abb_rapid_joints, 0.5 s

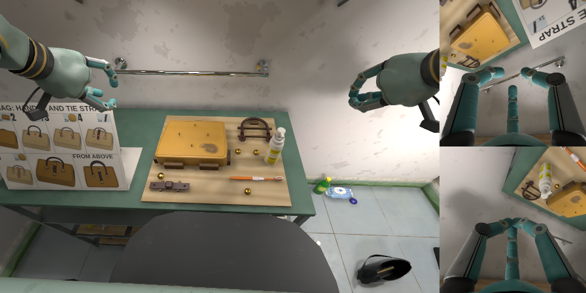R joints 77 65 -46 131 115 -114 6, 477 -296 349, 60 13 -79, -5 99 12, 0, tips 0 -8 147, 6 3 147, -6 3 147. L joints 78 65 -48 131 115 -114 5, 475 292 344, 59 -13 -80, 8 99 -10, 34, tips 0 25 147, 22 -13 146, -22 -13 146. Torso joints 344. Base. Head 3 51. Camera 100 4 622, 62 3 -78, 4 -100 0
T_ROB_R: MoveAbsJ [77.3,65.5,-46.5,130.6,114.8,-113.7,6.1], vmax, fine, tool0;
T_ROB_R: g_MoveTo 0.0;
T_ROB_R: Set_thumb [0.0,-8.3,146.7];
T_ROB_R: Set_index [6.4,2.9,147.2];
T_ROB_R: Set_middle [-6.5,2.9,147.3];
T_ROB_L: MoveAbsJ [77.9,65.1,-47.9,131.0,114.9,-113.8,5.3], vmax, fine, tool0;
T_ROB_L: g_MoveTo 34.0;
T_ROB_L: Set_thumb [0.0,24.7,146.9];
T_ROB_L: Set_index [21.8,-12.5,146.3];
T_ROB_L: Set_middle [-21.8,-12.6,146.3];
Set_torso [343.8];
Set_base [0.0,0.0,0.0];
Set_head [2.5,51.3];

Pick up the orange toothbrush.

T_ROB_R: MoveAbsJ [75.3,62.4,-47.0,130.9,112.9,-112.9,2.5], vmax, fine, tool0;
T_ROB_R: g_MoveTo 0.3;
T_ROB_R: Set_thumb [0.0,-4.0,144.5];
T_ROB_R: Set_index [1.3,-0.1,144.2];
T_ROB_R: Set_middle [-0.8,-0.6,144.3];
T_ROB_L: MoveAbsJ [82.4,45.9,-63.3,132.1,118.7,-125.2,5.8], vmax, fine, tool0;
T_ROB_L: g_MoveTo 34.2;
T_ROB_L: Set_thumb [0.0,25.1,146.5];
T_ROB_L: Set_index [22.0,-12.6,146.4];
T_ROB_L: Set_middle [-22.0,-12.6,146.4];
Set_base [-0.1,-0.1,0.0];
